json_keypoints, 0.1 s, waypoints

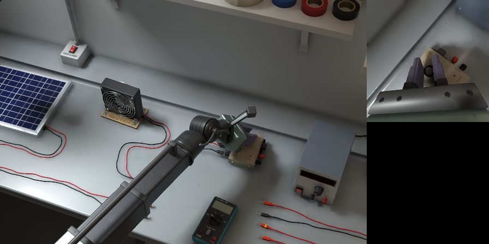R 808 -325 60, 56 -53 -64, -69 -72 0, 21. Base. Camera -148 -539 1367, 57 25 -79, 35 -94 -4
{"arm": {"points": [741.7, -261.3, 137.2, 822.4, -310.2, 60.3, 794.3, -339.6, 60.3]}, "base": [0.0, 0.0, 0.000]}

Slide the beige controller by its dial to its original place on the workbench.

{"arm": {"points": [748.8, -245.0, 135.7, 820.8, -300.6, 56.9, 806.6, -315.2, 56.8]}, "base": [0.2, 0.4, 0.000]}
